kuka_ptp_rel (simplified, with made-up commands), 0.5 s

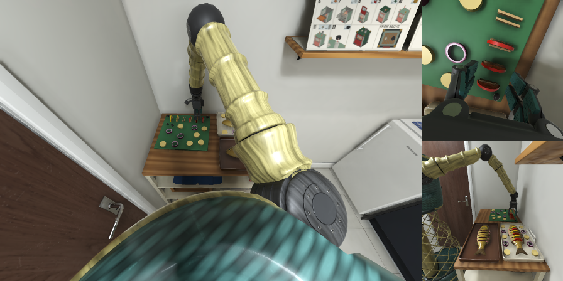R joints 114 18 -12 77 6 -35 -73, 818 -522 66, 1 0 -100, 73 -69 1, 68. Torso joints 826. Base. Head -40 50. Camera 109 -51 790, 49 -41 -77, -65 -76 0

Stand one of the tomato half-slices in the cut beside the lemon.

PTP_REL {A1 -2.71, A2 0.59, A3 0.96, A4 -1.52, A5 -0.06, A6 1.15, A7 -0.05}
